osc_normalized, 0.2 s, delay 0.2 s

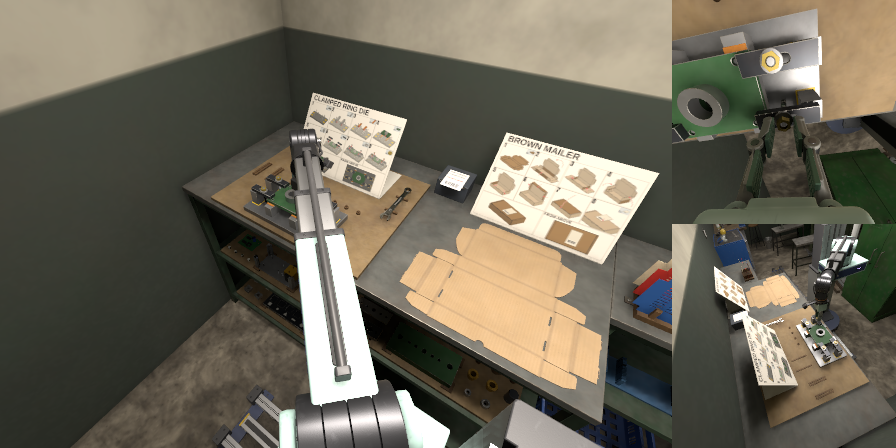R 505 -478 130, 0 0 -100, -99 14 0, 24. Base. Camera 1 102 792, 41 -59 -70, -83 -56 0

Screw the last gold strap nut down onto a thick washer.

[0.000, 0.000, 0.000, 0.000, 0.000, 0.000, 0.80, 0.000, 0.000, 0.000]
